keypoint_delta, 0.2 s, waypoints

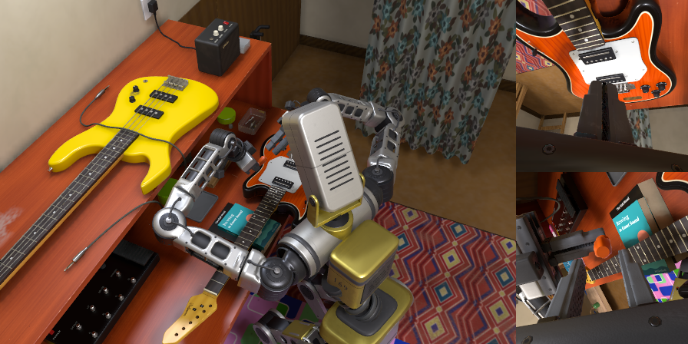R 17 1107 1134, -69 60 -40, 48 80 36, 34. L -43 1150 1099, 41 86 32, -53 -6 84, 3. Base. Camera 1368, -2 73 68, 100 3 0

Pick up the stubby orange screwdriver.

R479519488 L499500500504501495499500502 B500500500
